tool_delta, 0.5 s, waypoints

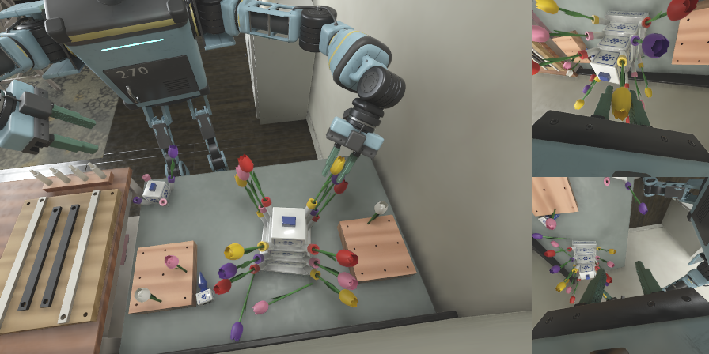R -367 378 340, 48 83 30, -33 -14 93, 52. L 142 516 326, -40 76 -52, 90 21 -38, 27. Base. Camera 853, -3 85 53, 100 3 0

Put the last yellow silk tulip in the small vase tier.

R499500500500500500500 L499501505500500500499 B500500500
